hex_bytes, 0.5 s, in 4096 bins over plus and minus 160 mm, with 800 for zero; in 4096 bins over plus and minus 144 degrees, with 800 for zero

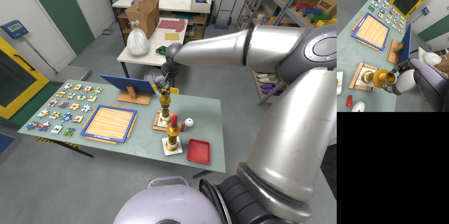R -17 404 369, 22 96 -17, -74 28 61, 16, tips 12 19 104, 13 60 106, 5 37 56, -9 35 50. Base. Head -5 57. Camera 680, 0 84 55, 100 0 0

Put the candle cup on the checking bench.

5C56E184B7F7817836FC1800800800800800800800800800800800800800800800800800
